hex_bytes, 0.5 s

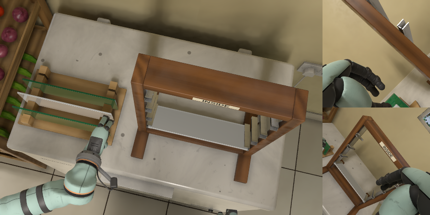R 123 673 -45, 0 100 0, 8 0 100, 81, tips 13 -10 103, 18 89 104, 3 90 105. L -130 1008 245, 12 83 54, -18 55 -81, 20, tips 13 -23 105, 21 -56 105, 6 -55 105. Base. Camera 2026, 2 96 29, 100 -2 0

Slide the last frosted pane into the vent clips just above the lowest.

80480180080080080000080080080080080080080080080028E6AF95B4C480580FBFF800800800800800800800800800800800800
